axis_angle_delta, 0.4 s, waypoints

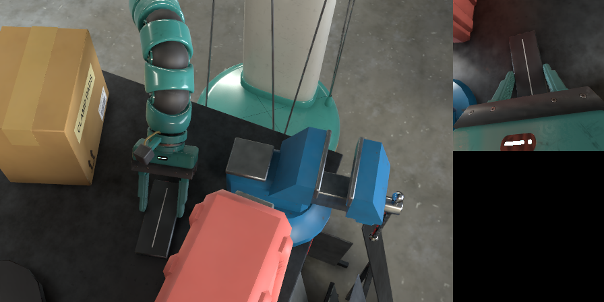R 748 32 16, 63 14 -77, 22 -97 0, 60. Camera 1091 314 973, -45 -20 -87, -39 92 -1

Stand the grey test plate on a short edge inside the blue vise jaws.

position: 0.1 0.1 1.1; rotation: 0.03 0.93 -0.37 0.2; gripper: 5.0
